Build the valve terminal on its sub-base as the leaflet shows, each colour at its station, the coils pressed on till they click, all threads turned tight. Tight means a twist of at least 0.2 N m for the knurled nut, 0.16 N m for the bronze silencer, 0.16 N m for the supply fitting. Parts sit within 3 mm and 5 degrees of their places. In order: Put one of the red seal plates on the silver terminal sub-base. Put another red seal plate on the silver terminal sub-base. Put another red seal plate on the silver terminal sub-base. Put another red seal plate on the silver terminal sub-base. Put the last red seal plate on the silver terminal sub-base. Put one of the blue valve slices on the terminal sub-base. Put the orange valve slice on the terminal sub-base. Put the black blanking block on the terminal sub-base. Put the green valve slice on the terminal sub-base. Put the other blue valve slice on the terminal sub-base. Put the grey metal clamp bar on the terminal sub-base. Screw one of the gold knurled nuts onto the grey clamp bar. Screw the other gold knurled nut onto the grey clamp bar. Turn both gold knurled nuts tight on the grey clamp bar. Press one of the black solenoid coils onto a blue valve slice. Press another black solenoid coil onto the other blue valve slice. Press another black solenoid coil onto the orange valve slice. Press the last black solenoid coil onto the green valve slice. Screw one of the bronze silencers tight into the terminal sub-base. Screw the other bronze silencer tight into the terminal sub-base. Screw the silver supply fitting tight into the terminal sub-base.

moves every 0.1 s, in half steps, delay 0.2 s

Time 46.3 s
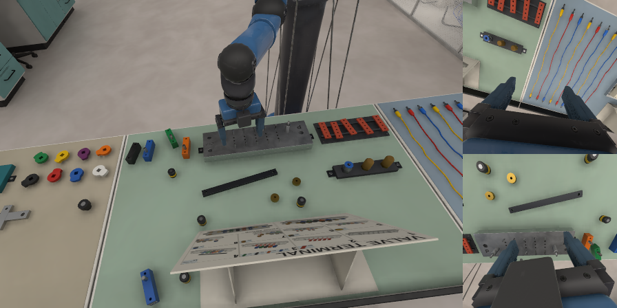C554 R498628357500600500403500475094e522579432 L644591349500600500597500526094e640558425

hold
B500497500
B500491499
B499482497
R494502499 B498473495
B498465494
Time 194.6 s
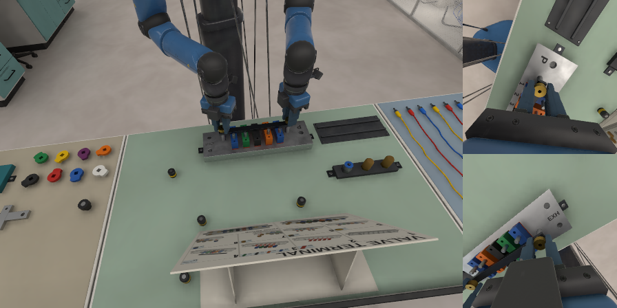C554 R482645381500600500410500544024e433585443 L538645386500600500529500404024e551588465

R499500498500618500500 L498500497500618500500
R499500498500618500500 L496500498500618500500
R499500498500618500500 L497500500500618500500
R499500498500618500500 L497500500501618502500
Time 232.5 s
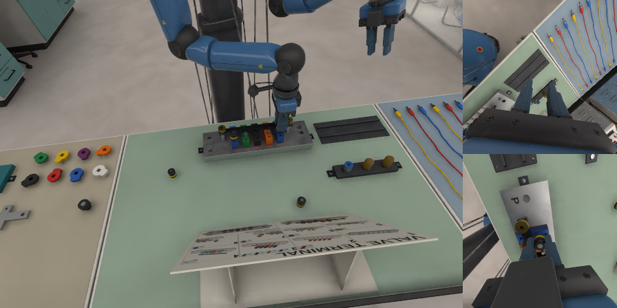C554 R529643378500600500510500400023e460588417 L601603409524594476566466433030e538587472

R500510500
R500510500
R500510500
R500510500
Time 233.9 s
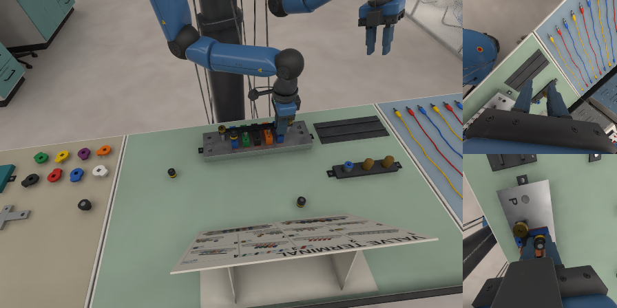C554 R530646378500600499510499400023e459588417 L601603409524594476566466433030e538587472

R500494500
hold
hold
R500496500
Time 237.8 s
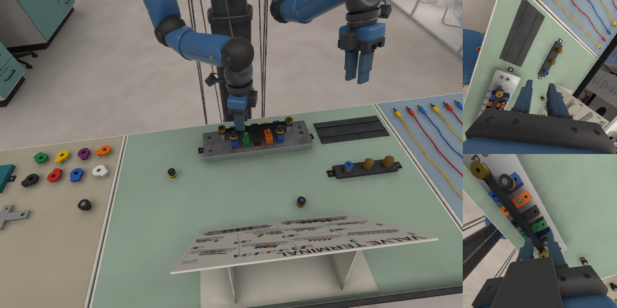C554 R499635375500600500475500403031e447588435 L576603380514594469539466415030e539587461

hold
hold
R484502494500498500511 L491510487501502502511
R464506486500496500500 L481524469502502503500
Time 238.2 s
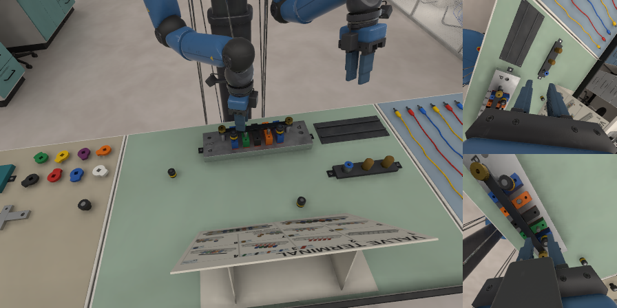C554 R499635375500600500475500403031e447588435 L577603379514594469539466415030e539587461

R438512475500494500500 L468542447505504507500
R419518464500492500500 L455556429509508509500
R405520459500488500500 L449564421511510509500
R400520458500486500500 L447566417513510508500
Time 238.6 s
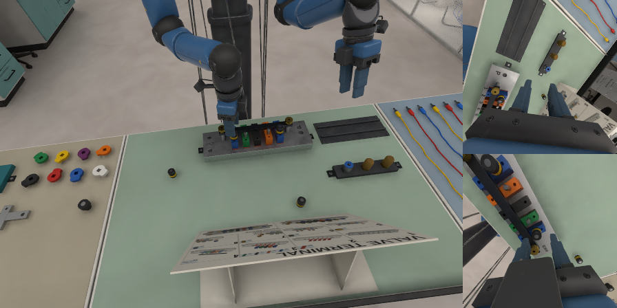C554 R489637371500600500479500402042e444588436 L571610371510595472538470413041e542588458

R398520459500486500500 L447568417513510505500
R398520459500486503500 L448566419513510505500
R400520458500484503500 L449566421513510505500
R401520460498486501500 L450566418515512504500
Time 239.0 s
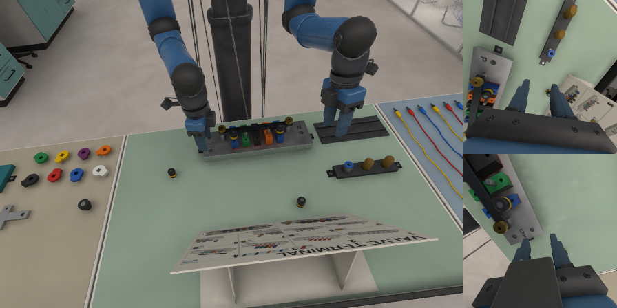C554 R467641362501600500489500401042e441588438 L559625353504598482533481407041e547588443

R408518462498488501500 L450566418514512502500
R420514466500490503500 L450564418513510501500
R443510474500494503500 L453562423513508501500
R464506484 L460554433510506500500
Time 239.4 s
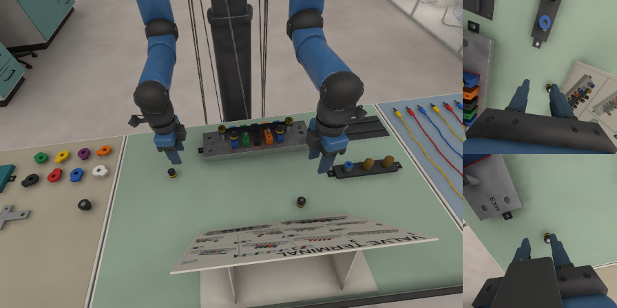C554 R446646354501600500499500400042e439588435 L548640335500600493525493403041e547585422

R484504494500498500500 L471544452506504501500
R494500499 L482534471
L494524487
L499514498
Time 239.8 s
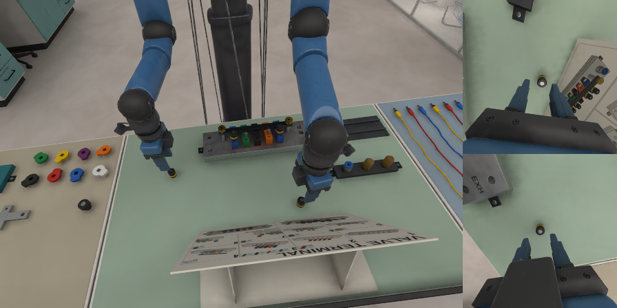C554 R439647351501600500501500400042e438587431 L540652322500600500521500402041e544577402

L500506500
L500504500
hold
hold
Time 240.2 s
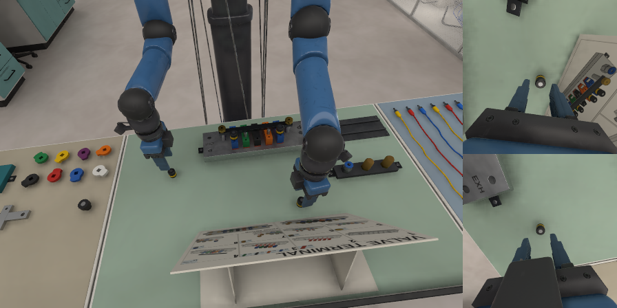C554 R439647351500600500501500400042e438587431 L539655322500600500521500402041e544576399

hold
L501498502
hold
hold
hold
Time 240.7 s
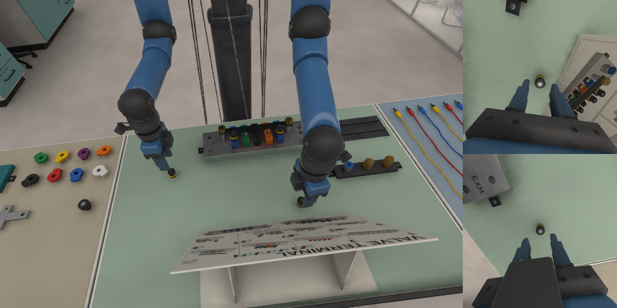C554 R439647351500600500501500400042e438587431 L540655321500600500521500402041e544576399

R501498502
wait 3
L500508500
L497518500502502499500
L497526500
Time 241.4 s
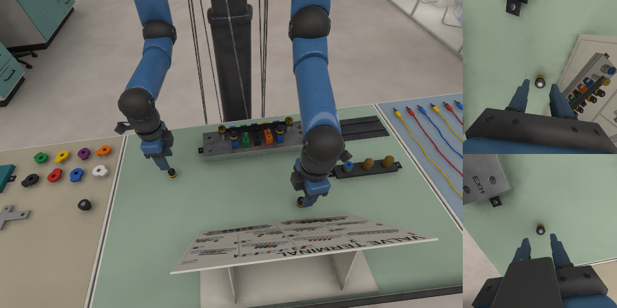C554 R439647351500600500501500400042e438588431 L540655322500600500521500402041e544576399

L500528500500500500500
L502524499
L500516500
L500508500
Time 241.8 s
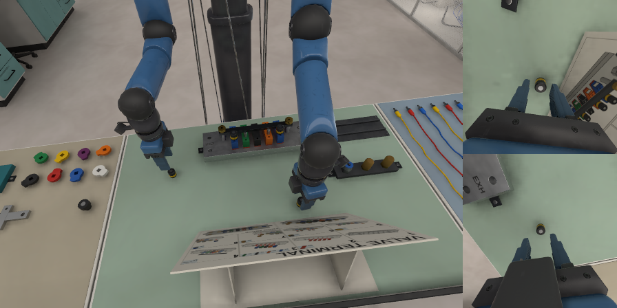C554 R439647351500600500501500400042e438588431 L539660321500600500520500402041e543574396

hold
hold
L500498500500500500471
hold
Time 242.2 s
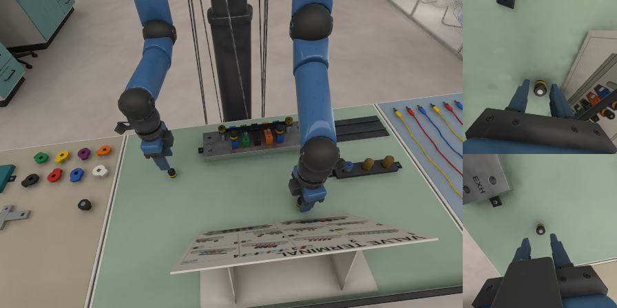C554 R439647351500600500501500400042e438588431 L539663321500600500521500402041e543573395

hold
hold
hold
hold
hold
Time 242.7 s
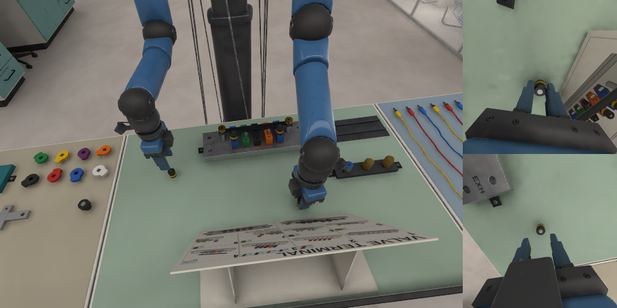C554 R439647351500600500501500400042e438588431 L539662321500600500521500402023e543573395

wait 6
L495482513
L489466530500502500500
L481460560500504500500
R501498502 L471456584500504500500
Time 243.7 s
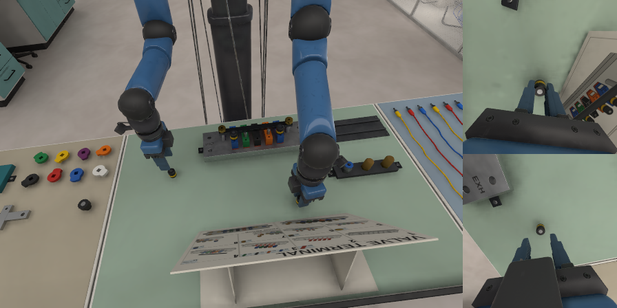C554 R439647351500600500501500400042e438588431 L539660323500600500520500402023e543574397

L464454601500506500500
L462452610501508502500
L460452614503508500500
L458452615503506500500
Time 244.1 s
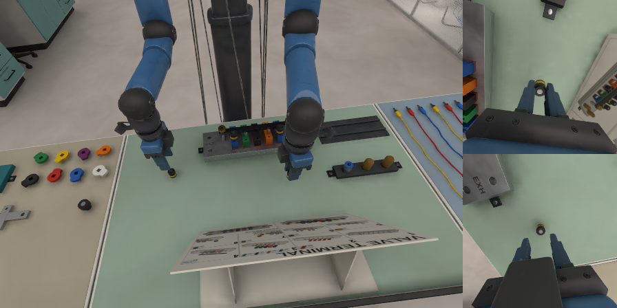C554 R440647351500600500501500400042e439587431 L532650342500600499516499401023e543584418

L460454611503506500500
L463456607503506500500
L470468587500504500500
L480486563500502500500
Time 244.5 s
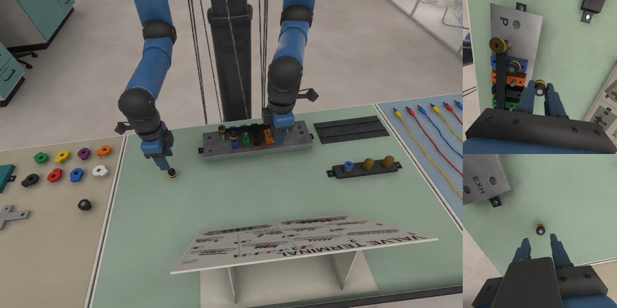C554 R440647351500600500501500400042e439587431 L524639366500600500512500401023e545588440

L488502535503502500500
L496512512
L498512501
hold
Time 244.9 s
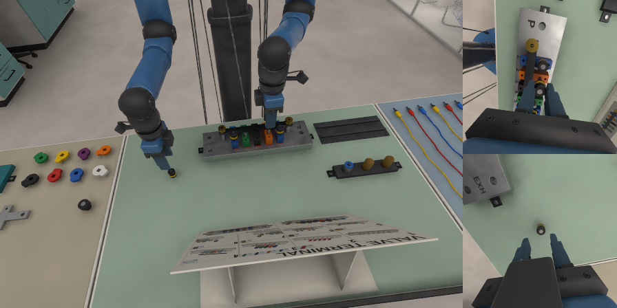C554 R440647351500600500501500400042e439587431 L520637377500600500509500400023e548588451

L500500500
hold
hold
hold
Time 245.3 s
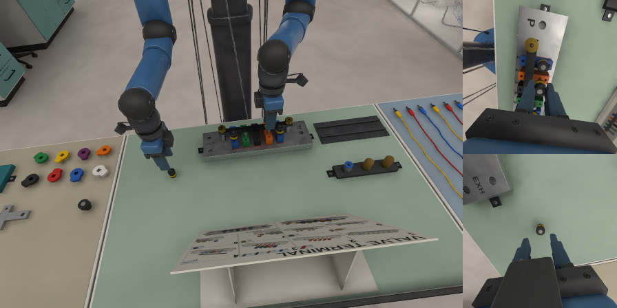C554 R440647351500600500501500400042e439587431 L520639377500600500509500400023e548588451

L500500500
L500504500
L500508500
L500510500
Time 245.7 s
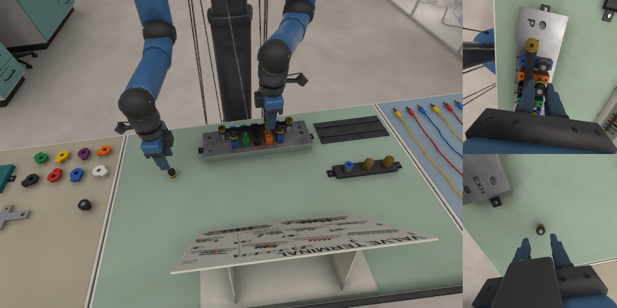C554 R440647351500600500501500400042e439587431 L520639377500600500509500400023e548588451

L500510500
L500510500
L500510500
L500510500
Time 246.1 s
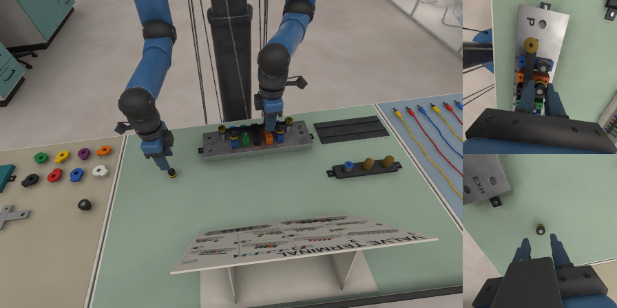C554 R440647351500600500501500400042e439587431 L520641377500600500509500400023e548588452

L500510500
L501510502
L501510502
L500510500
